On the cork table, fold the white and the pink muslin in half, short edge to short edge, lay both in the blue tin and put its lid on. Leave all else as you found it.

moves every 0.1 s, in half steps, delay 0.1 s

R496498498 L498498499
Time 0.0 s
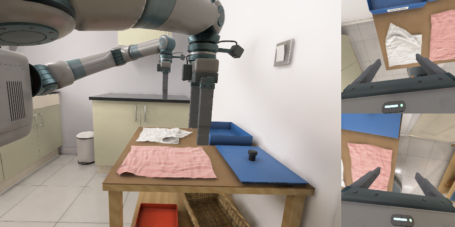C511 R518533355500600500502500400128e461478292 L493522479500600500502500400128e419466520

B502504500
B507514500
L498498499 B513529500
B518542500
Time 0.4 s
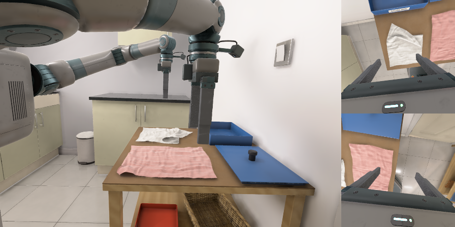C511 R519532358500600500502500400128e462478295 L494521481500600500502500400128e420466522

R502500510 B522550500
R499498506 B525554500
B525554500
B522548500
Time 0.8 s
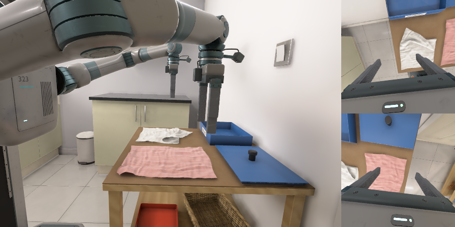C511 R529533381500600500502500400128e471478315 L504522504500600500502500400128e429466542

B517539500
B512527500
B506513500
hold
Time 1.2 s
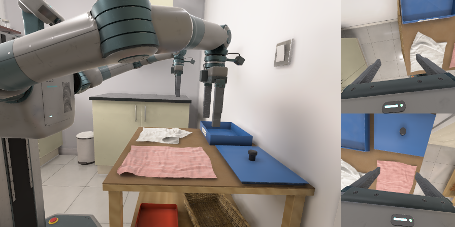C511 R535533396500600499502499400128e478478332 L511522519500600499502499400128e436466559

hold
hold
hold
hold
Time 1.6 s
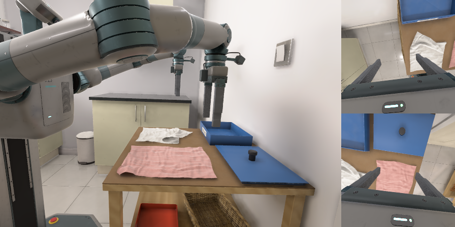C511 R535533394500600500501500400128e478478332 L510521518500600500501500400128e436466560

hold
hold
hold
R486506491500500500493 L492508470500500500493
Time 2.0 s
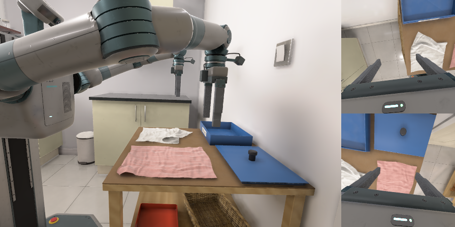C511 R535533395500600500502500400128e479478333 L510522519500600500502500400128e436466560

R475514483500500500483 L489522439500500500483
R461522475 L482534405
R456526468500500500490 L479540386500500500490e538496467
R449528467 L477542373e544494459
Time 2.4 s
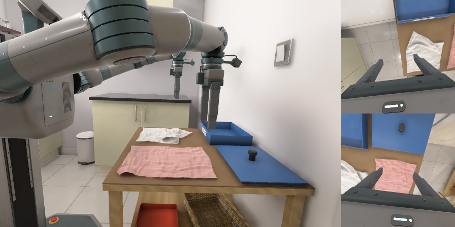C511 R531536393500600499502499400101e478479329 L509526509500600500502500400101e439466558

R449530467502500501489 L477544373500500500489e549492453
R448530466 L477546373e555496446
R449530467502500501490 L477546373500500500490e557498441
R449530467 L475546372e560500436
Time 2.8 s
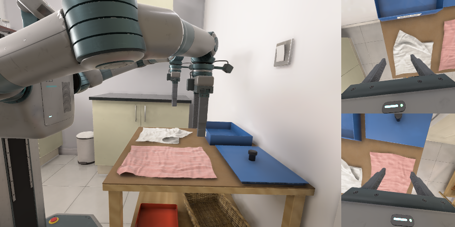C511 R523541387500600500502500400080e475482319 L505533487500600501502501400080e446465551

R449530467500500500490 L475544372498500499490e561500429
R448530466 L477546373e561500425
R449530469500500500490 L477546373498500499490
R449530469 L477546373
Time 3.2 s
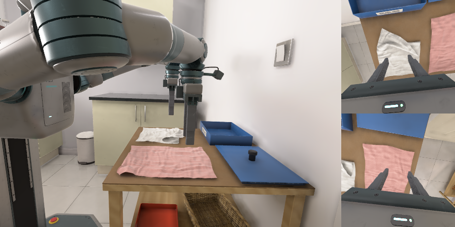C511 R514546382501600500502500400060e471485310 L501542466500600501502501400060e456464540

R449530467500500500490 L477546373498500499490
R449530467 L477546373e558510399
R447532468500500500494 L477548373498500499494e555512395
R445540467 L478556380e551518394
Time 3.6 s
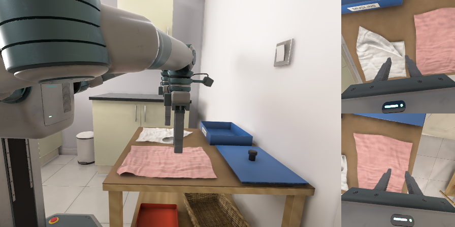C511 R506552376501600500502500400044e467488302 L497550444500600501502501400044e466465524

R442552463 L479562388
R446558465 L482566407
R452556470 L486558431
R468536483 L490538462
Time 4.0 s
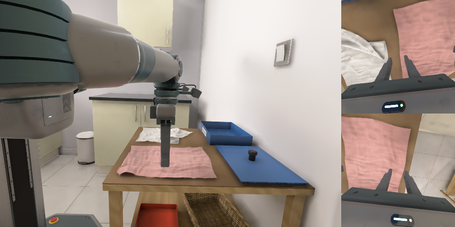C511 R497561370501600500502500400044e462493294 L494560426500600501502501400044e474468506

L494518484
R493502501
hold
L499498502
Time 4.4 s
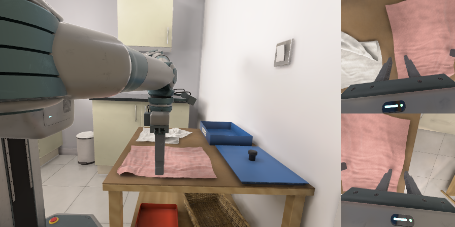C511 R494564369501600500502500400044e460495291 L493564422500600500502500400044e476471502

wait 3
R498496504 L498496504
R498494504
L496496503
hold
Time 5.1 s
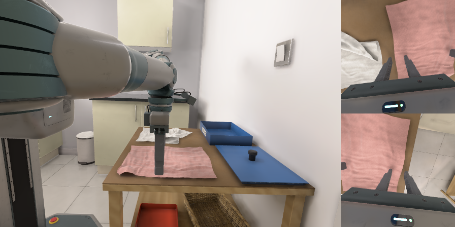C511 R494564369501600500502500400044e460495291 L493564422500600500502500400044e476471502

hold
hold
R497500501
R497504501 L497502501
R497508501499500502500 L497508501
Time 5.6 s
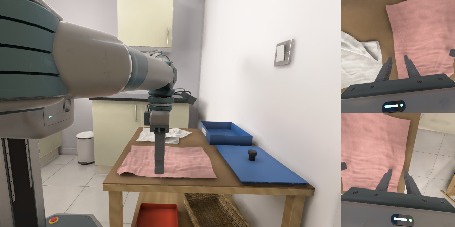C511 R494564369501600500502500400044e460495291 L493564423500600500502500400044e476471502

R499510502 L497512501
R499512502499498502500 L497514501
R499512502 L496512500
R497514501 L496512500
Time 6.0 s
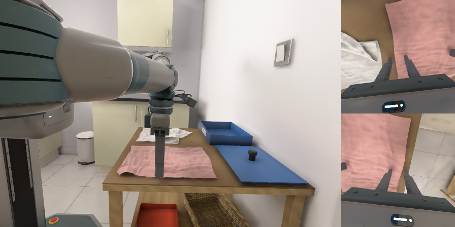C511 R494566369500600500502500400044e460496291 L493566422500600500502500400044e476472502

R497512501 L496512500
R497514501 L497514501
R499512502 L497514501
R499512502 L497514501
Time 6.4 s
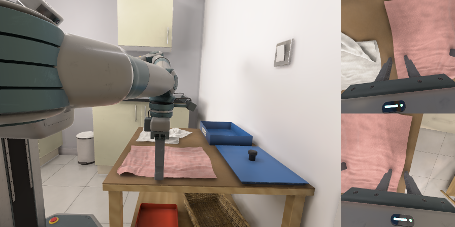C511 R494569369500600500502500400044e460498291 L493569422500600500502500400044e477473501

R499512502e503500504 L497512501
R497512501e503502504 L499512502
R497498501e503504504 L499498502
hold
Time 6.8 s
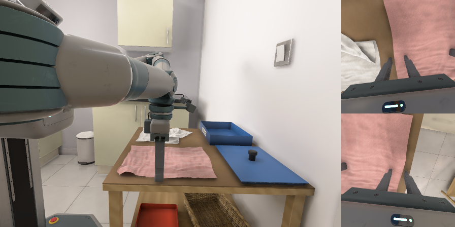C511 R494570369500600500502500400044e460498291 L493570422501600500502500400044e477475502

hold
hold
hold
hold
R499500502 L497500501
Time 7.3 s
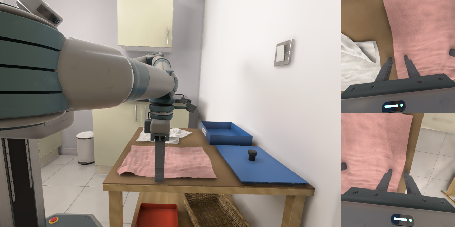C511 R494570369500600500502500400044e460499291 L493570422500600500502500400044e477475501

R499502502500498500485 L498504499502498501485
R498504504 L499504497
R499504506500500500474 L498504495502498501481
R498504508 L498504495500500500500
R498504508498500499493 L498504495500500500492
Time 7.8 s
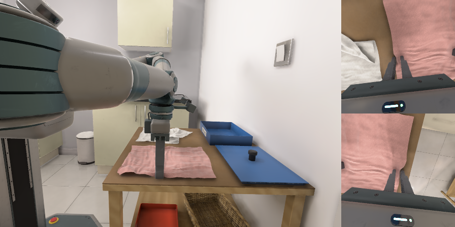C511 R494570370500600500503500400015e460499292 L493570421500600500503500400015e477475500

R497504510500500500493 L499504493500500500493
R498502508 L500504496502500501495
R497502505500500500495 L500502496
R498500504
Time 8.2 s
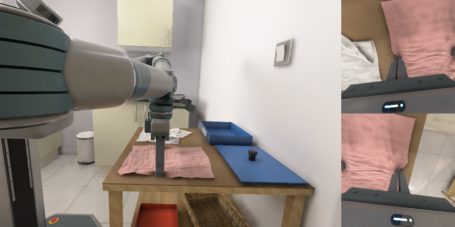C511 R494570371500600501503501400004e461499292 L493570420500600500503500400002e478475499

hold
hold
R493480501500508500500 L493482501
R488460503500518500500 L487462500
